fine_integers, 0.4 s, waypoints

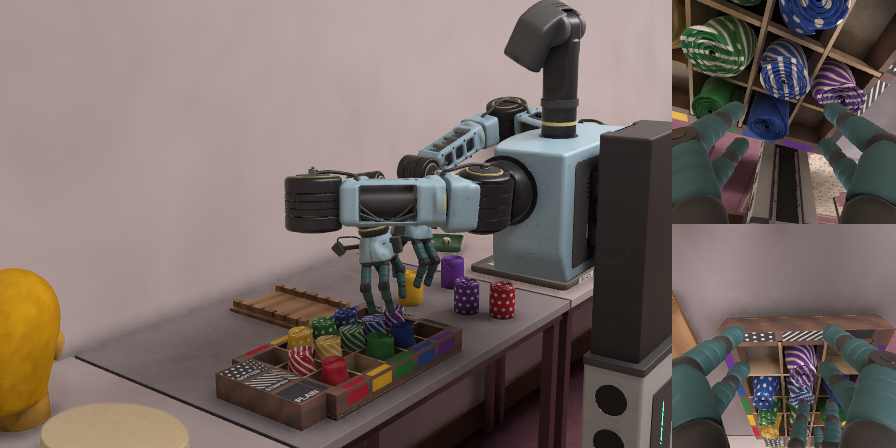R 388 9 941, 2 16 -99, -100 6 -1, 66, tips 19 -41 131, 19 41 131, -19 41 131, -19 -41 131. L 339 148 940, -19 -6 -98, 31 -95 -1, 66, tips 19 41 131, 19 -41 131, -19 -41 131, -19 41 131. Base. Camera -633 1519 1536, 60 -75 -25, -78 -62 -2
38827,907,94104,-20697,21910,1576,6553,1881,-4100,13106,1857,4073,13134,-1857,4100,13144,-1857,-4104,13131,33925,14823,93980,30625,4929,-3008,6619,1862,4140,13102,1857,-4099,13091,-1857,-4139,13102,-1857,4126,13097,0,0,0

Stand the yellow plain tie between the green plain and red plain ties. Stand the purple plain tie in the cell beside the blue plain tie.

41973,-11915,93297,-20585,22725,866,6593,1880,-4122,13106,1857,4129,13120,-1857,4171,13111,-1857,-4142,13131,39778,2885,93209,27700,12738,-2630,6653,1862,4170,13138,1857,-4171,13104,-1857,-4116,13134,-1857,4173,13107,5,-6,2
